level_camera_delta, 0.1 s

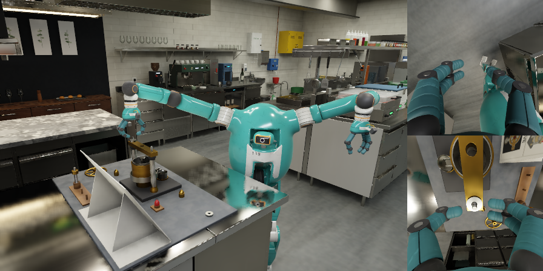R -347 399 1259, -1 100 -4, -76 -3 -65, 41, tips 0 -30 129, 12 28 130, -12 28 130. L 712 438 1176, 0 100 0, -98 0 -19, 40, tips 0 29 145, 12 -28 146, -12 -28 146. Base. Camera 658, 0 30 95, 100 0 0

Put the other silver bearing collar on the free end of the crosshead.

R520470490501496500500t500500500i500500500m500501500 L500502500501500500501t500500500i500500500m500500500 B500500500
